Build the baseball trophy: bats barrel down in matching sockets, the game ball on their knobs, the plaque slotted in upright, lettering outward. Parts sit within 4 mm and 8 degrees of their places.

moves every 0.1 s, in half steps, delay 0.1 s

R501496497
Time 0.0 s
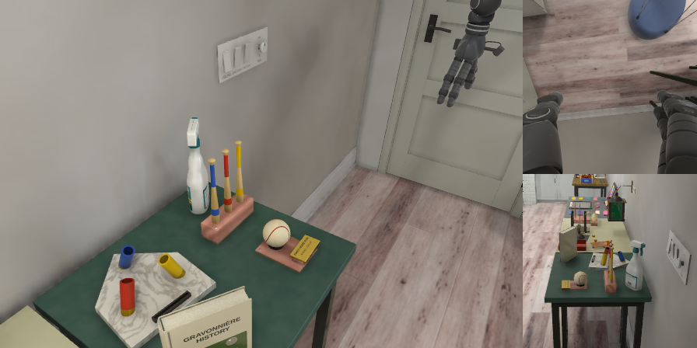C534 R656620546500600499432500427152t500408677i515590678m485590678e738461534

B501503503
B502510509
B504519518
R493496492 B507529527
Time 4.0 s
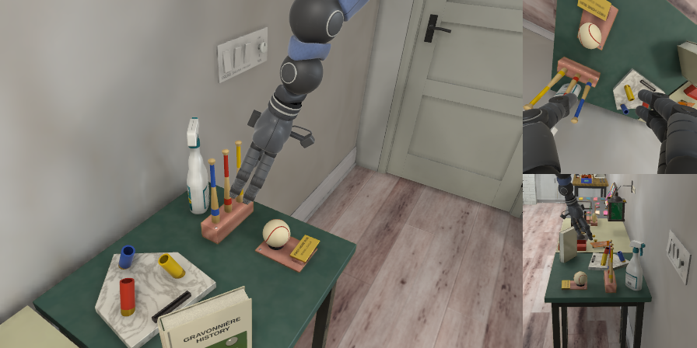C534 R496624428461592509483502402098t500434677i515555678m485555678e596475470

R503506523508502525500t500509500i500488500m500488500
R505508524506502526500t500510500i500488500m500488500
R505506524506502526500t500510500i500488500m500488500
R503508525505502524500t500510500i500495500m500495500e591594533
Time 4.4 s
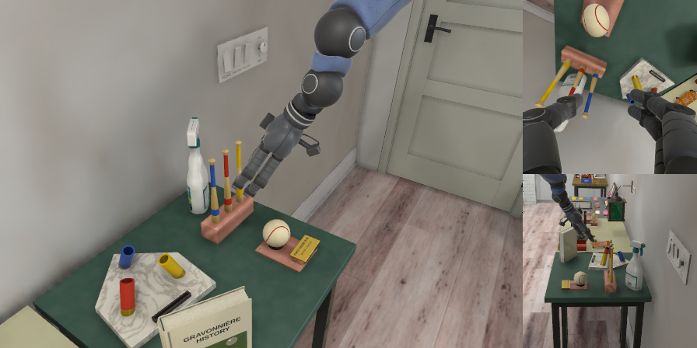C534 R496626434446583513481503402073t500445677i515541678m485541678e611489478

R501508523505502524500t500512500i500495500m500495500e573572521
R500508522506502526500t500512500i500497500m500497500e558546511
R500508522506502526500t500512500e548534507
R503508523506502526500t500506499i500494499m500494499
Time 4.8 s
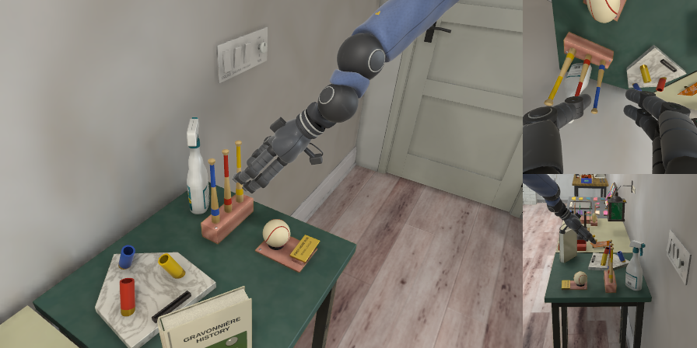C534 R495629440432572517479504402054t500459677i515535678m485535678e626503483

R503508525506502526500t500503500i500499500m500499500
R503506525506502526500t500506499i500495499m500495499
R504506522506502526500t500502500i500501500m500501500
R504508522506502526500
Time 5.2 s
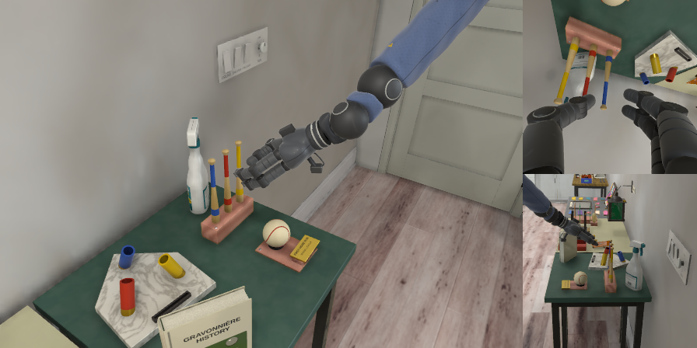C534 R495630445421558521477504403043t500466676i515531678m485531678e633509484

R504508520506502526500
R506508519506502526500
R507508519506502526500
R507506519506502526500
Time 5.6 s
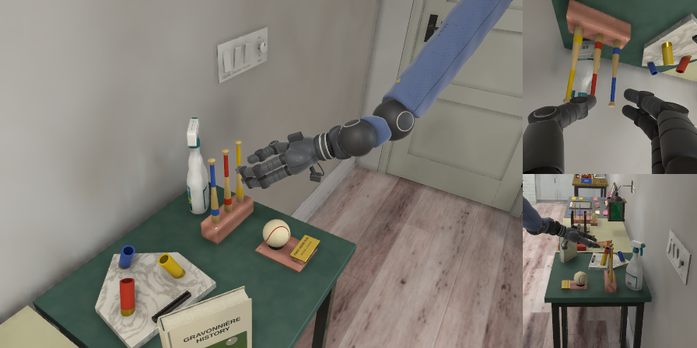C534 R496632450413542524474503403044t500466676i515533678m485533678e636521485

R507506517507504527500
R505506517507502527500
R505508517508502525500
R502506516508502525500
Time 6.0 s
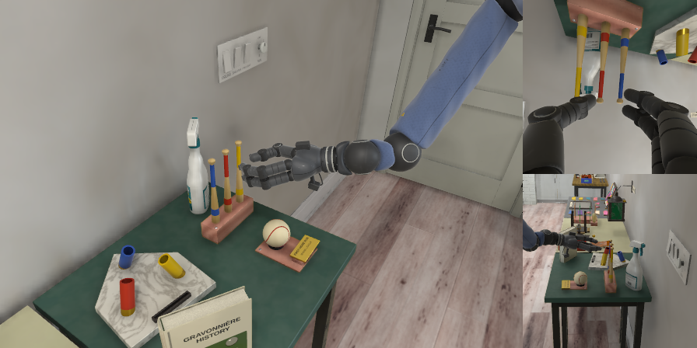C534 R497634455407525527472502404045t500466676i515533678m485533678e641538485

R498506518506502526500
R493506520506502526500
R484504519504502522500
R477502518505502517500
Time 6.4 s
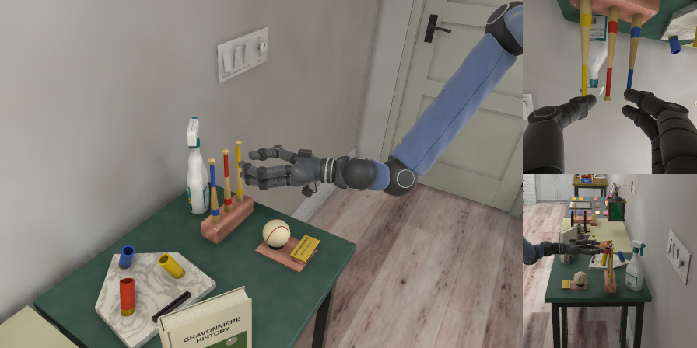C534 R496636460405507529471501404045t500466676i515533678m485533678e645556482

R475498514
R480498508501502504500
R488496503
hold
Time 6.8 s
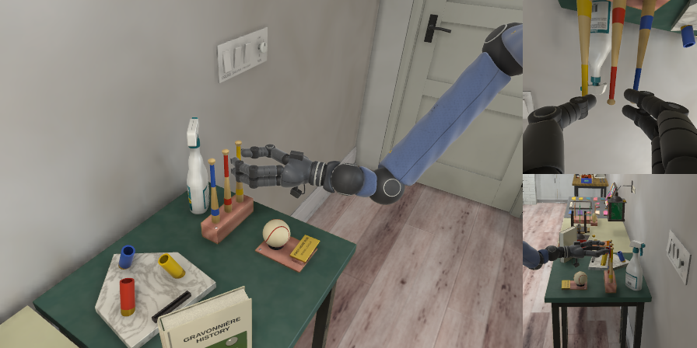C534 R490636463405501530470501405045t500466676i515533678m485533678e646567480

hold
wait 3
R502496495
R501494493
R502494495
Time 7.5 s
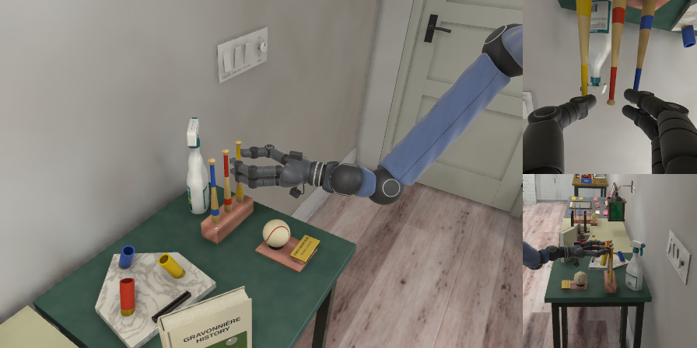C534 R490636463405501530470501405045t500466676i515533678m485533678e646568480

hold
hold
R487496501t500501500i500499500m500499500
R472496505499502503500t500504500i500496500m500496500
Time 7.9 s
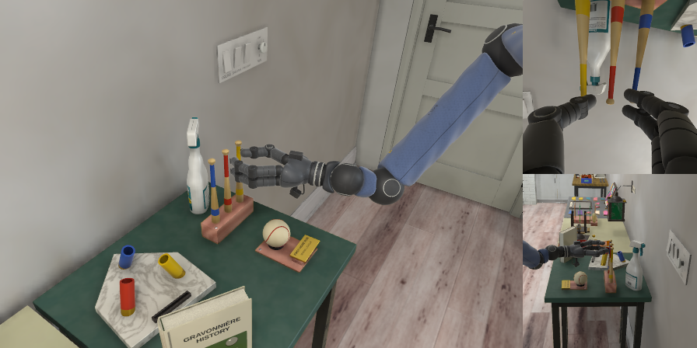C534 R490636462405501530470501405045t500466676i515533678m485533678e646568480

R466496507
R470496506498502501500t500504500i500496500m500496500
R478496504t500504500i500496500m500496500
R487496501t500504501i500496501m500496501
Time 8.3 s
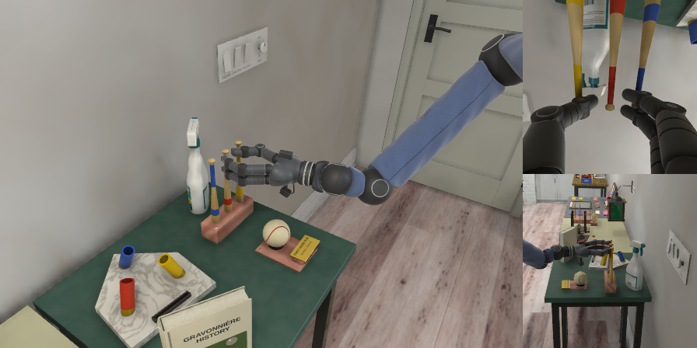C534 R484636464405500532468500405037t500469676i515529678m485529678e645574478

R495496498t500504501i500496501m500496501
Rt500504500i500496500m500496500
Rt500506500i500495500m500495500
Rt500506500i500494500m500494500
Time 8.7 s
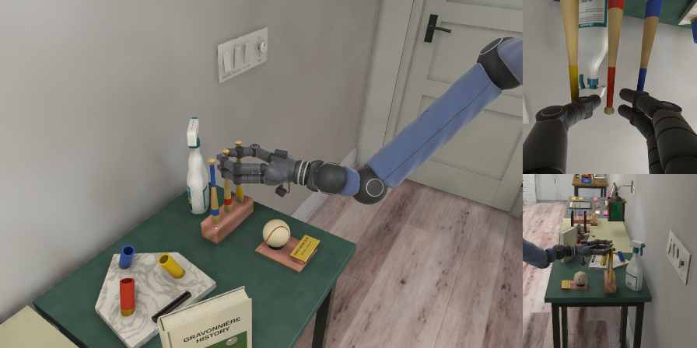C534 R481636465405500532468499405028t500474677i515525678m485525678e644575478

Rt500505500i500495500m500495500
Rt500505500i500495500m500495500
Rt500506500i500494500m500494500
hold
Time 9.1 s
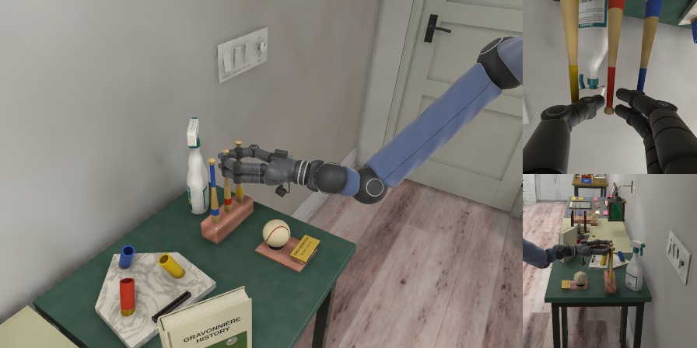C534 R481636464405500532468499405016t500480677i515519678m485519678e644575478

Rt500505500i500495500m500494500
Rt500500499i500494499m500500499
Ri500494500
Rt500503499i500499500m500496499
